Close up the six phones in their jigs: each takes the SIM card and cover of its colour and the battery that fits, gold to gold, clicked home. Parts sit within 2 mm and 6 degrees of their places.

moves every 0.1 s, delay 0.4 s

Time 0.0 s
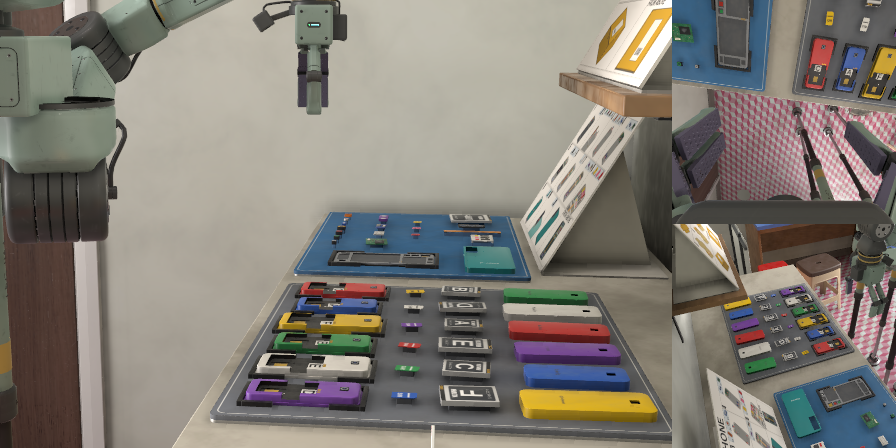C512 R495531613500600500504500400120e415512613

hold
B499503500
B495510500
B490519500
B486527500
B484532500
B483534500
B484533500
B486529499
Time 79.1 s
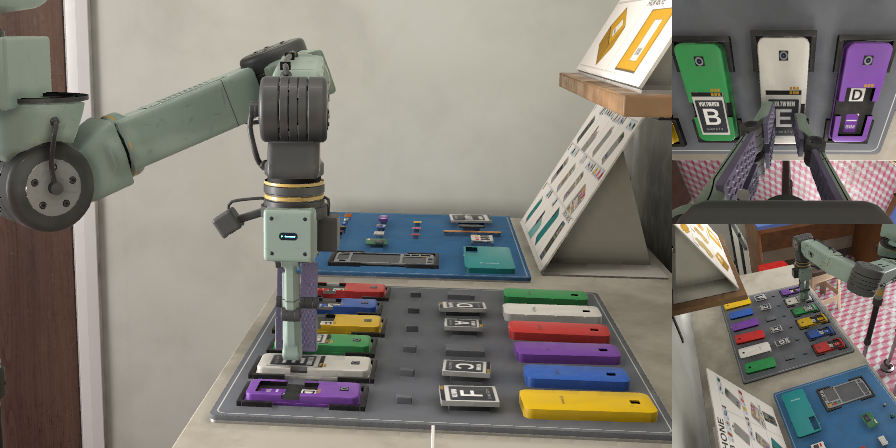C512 R494583510500600500490500400024e484519600

R547500495499502497500e508505488
R548500495499501496500
R548500495500501496500
R543500495500501497500
R537501496500501497500e507503487
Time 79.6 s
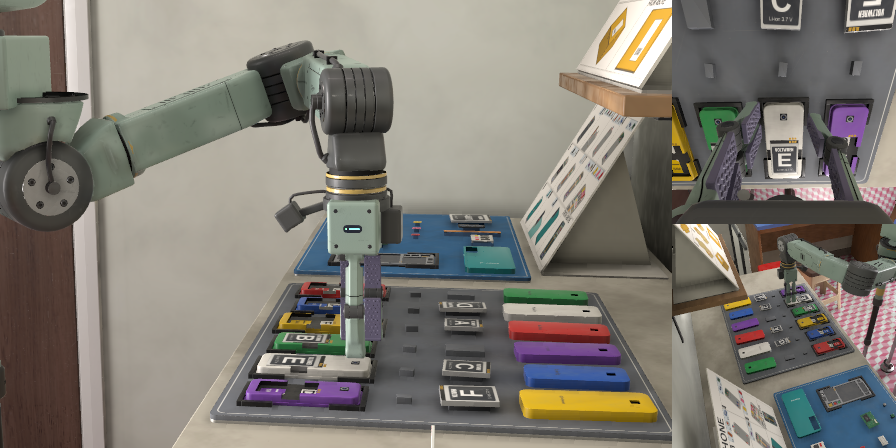C512 R515582508503600499488500401051e488521595

R525503497
R516504498499501498500
R507504499
R502502500
hold
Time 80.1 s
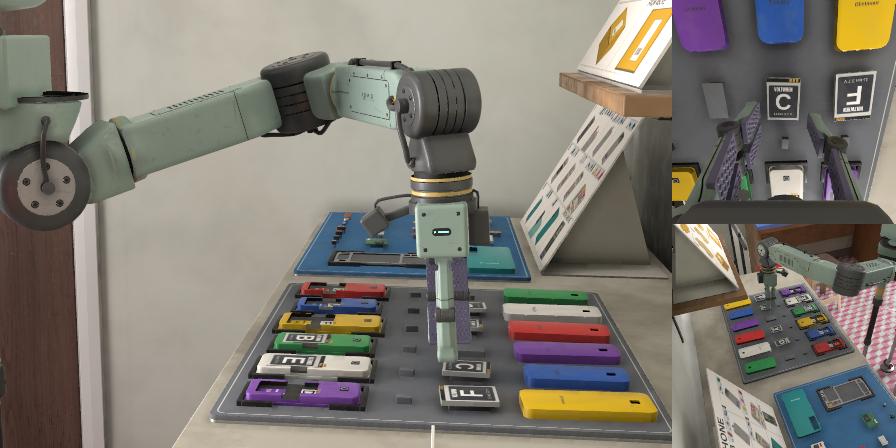C512 R536583506507600499486500401051e492524588

hold
R500503500
R500506500500500500493
R500508500
R500507500
R500506500
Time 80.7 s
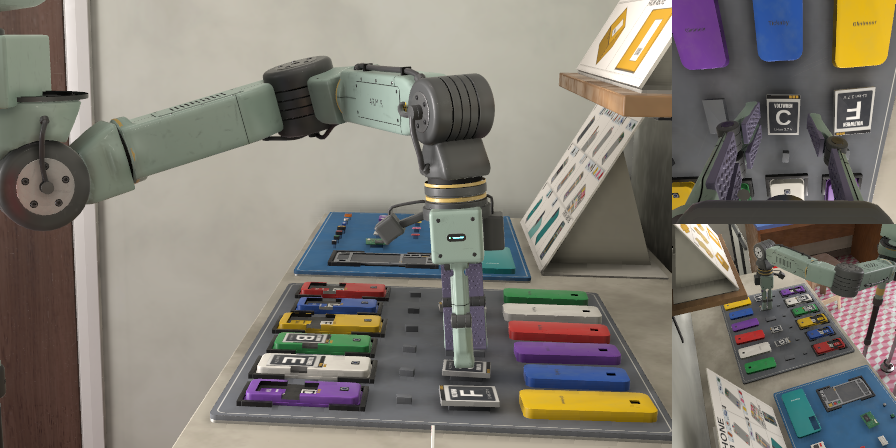C512 R538584506508600498485500401051e493525588

R500504500
hold
hold
R500500500500500500491
hold
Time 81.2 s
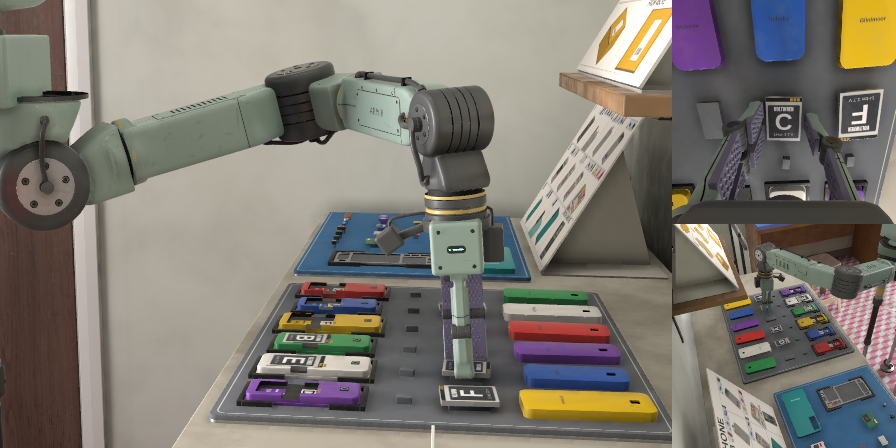C512 R538587506508600498485500401044e493527588

hold
hold
hold
hold
R499495500
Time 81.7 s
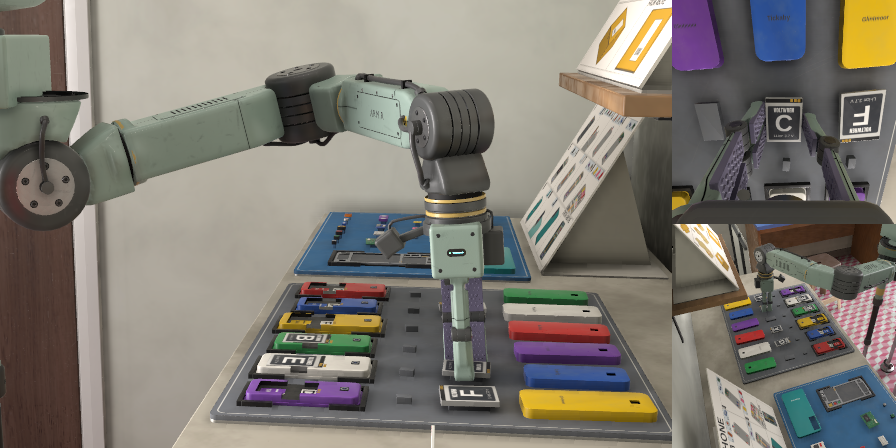C512 R538587506508600498485500401038e493527588

R499489501
R497487507e495491505
R494488515e491490513
R488492530500500501500e486494526
R482497542501499502500e480498537
R480501547e476500541
